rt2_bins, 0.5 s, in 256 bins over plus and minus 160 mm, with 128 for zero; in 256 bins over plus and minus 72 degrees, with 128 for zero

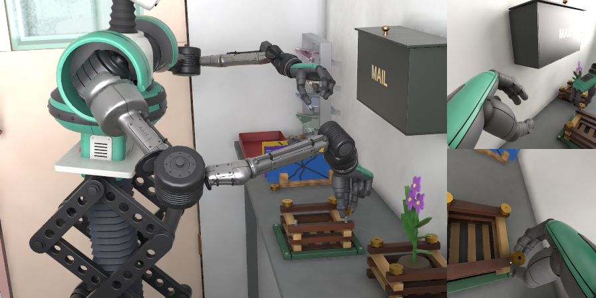R 562 -166 103, 0 0 -100, 45 89 0, 19, tips 16 30 124, 23 64 126, 6 64 125, -10 43 56, -22 42 51. L 519 170 291, 11 -70 -71, -85 30 -43, 32, tips 15 -23 124, 24 -71 125, 6 -70 125, -10 -40 66, -21 -39 59. Base. Camera 402 -1432 641, -8 95 -29, 100 8 -4

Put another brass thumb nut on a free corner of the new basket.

0 129 127 122 129 128 128 244 127 128 127 128 128 128 128 128 128 128 128 129 128 128 128 128 128 128 128 128 128 170 128 128 128 128 128 128 128 128 128 128 128 128 128 128 128 128 128 128
